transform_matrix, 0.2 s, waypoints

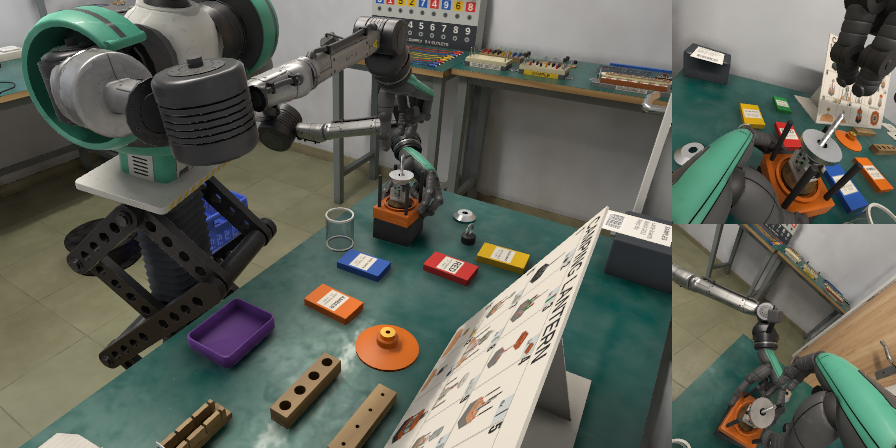R 431 80 209, -1 1 -100, 25 97 0, 57, tips 15 11 124, 23 83 125, 7 83 125, -10 40 66, -22 39 60. L 446 103 60, -23 -82 -53, -96 28 0, 70, tips 15 -5 125, 23 -90 127, 6 -90 124, -10 -43 56, -22 -42 51. Base. Camera 615 -797 561, -28 81 -52, 95 32 -1
right matrix: -0.969 0.247 -0.007 0.431 0.247 0.969 0.006 0.080 0.009 0.004 -1.000 0.209; gripper: 0.057; thumb: 0.015 0.011 0.124; index: 0.023 0.083 0.125; middle: 0.007 0.083 0.125; ring: -0.010 0.040 0.066; little: -0.022 0.039 0.060
left matrix: -0.146 -0.961 -0.234 0.446 -0.509 0.276 -0.815 0.103 0.848 0.000 -0.530 0.060; gripper: 0.070; thumb: 0.015 -0.005 0.125; index: 0.023 -0.090 0.127; middle: 0.006 -0.090 0.124; ring: -0.010 -0.043 0.056; little: -0.022 -0.042 0.051
base: 0.000 0.000 0.000

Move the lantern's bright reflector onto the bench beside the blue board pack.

right matrix: -0.963 0.269 -0.001 0.441 0.269 0.963 0.010 0.087 0.004 0.009 -1.000 0.173; middle: 0.007 0.082 0.125; little: -0.021 0.039 0.059
left matrix: -0.146 -0.961 -0.234 0.446 -0.509 0.276 -0.815 0.103 0.848 0.000 -0.529 0.061; gripper: 0.056; thumb: 0.015 -0.030 0.123; index: 0.022 -0.078 0.127; middle: 0.006 -0.078 0.123; little: -0.021 -0.041 0.052
